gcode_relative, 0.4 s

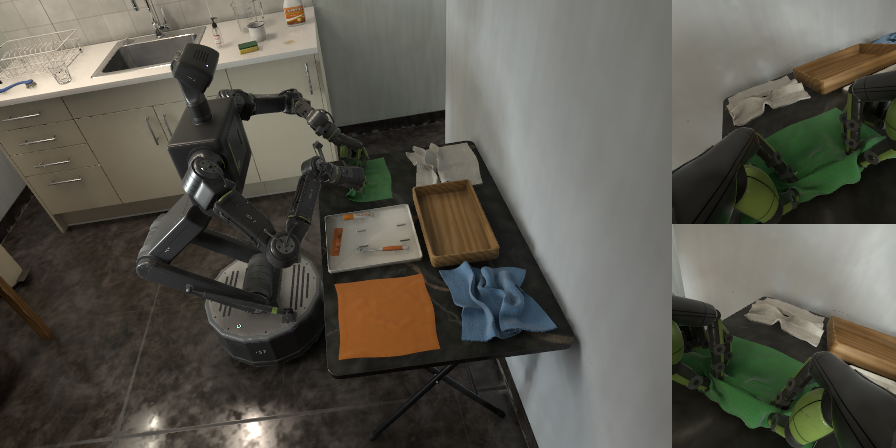R 473 -21 24, 9 38 -92, 99 4 12, 3, tips 16 28 124, 22 42 122, 7 49 126, -10 42 59, -22 40 54. L 474 85 22, 8 -39 -92, -99 5 -10, 11, tips 16 -28 124, 22 -43 123, 6 -65 126, -10 -43 56, -22 -41 51. Base. Camera 547 -1335 1029, -10 74 -66, 99 0 -15

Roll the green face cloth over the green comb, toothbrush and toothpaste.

T1 G91 G1 X0.0 Y0.0 Z0.0 A0.0 B0.0 C0.0 S0.0
T2 G91 G1 X0.0 Y0.0 Z0.0 A0.0 B0.0 C0.0 S0.0
T2 M100 (ring) 0.0 -1.0 -0.9
